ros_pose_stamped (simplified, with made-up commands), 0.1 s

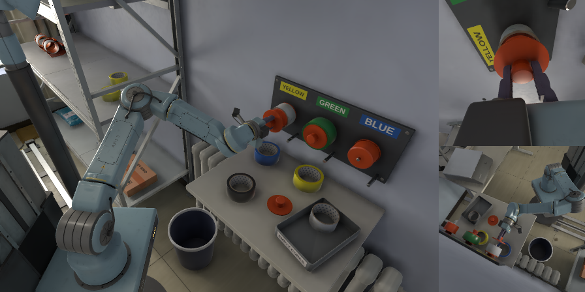R 590 381 215, 73 69 -2, -2 0 -100, 29. Base. Camera 419 -417 746, -1 77 -63, 100 2 1
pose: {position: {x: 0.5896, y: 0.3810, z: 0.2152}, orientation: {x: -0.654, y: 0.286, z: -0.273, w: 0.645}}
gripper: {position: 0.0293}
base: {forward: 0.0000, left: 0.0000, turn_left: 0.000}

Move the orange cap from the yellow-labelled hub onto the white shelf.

pose: {position: {x: 0.5726, y: 0.3680, z: 0.2056}, orientation: {x: -0.692, y: 0.301, z: -0.255, w: 0.605}}
gripper: {position: 0.0000}
base: {forward: -0.0001, left: 0.0001, turn_left: 0.000}
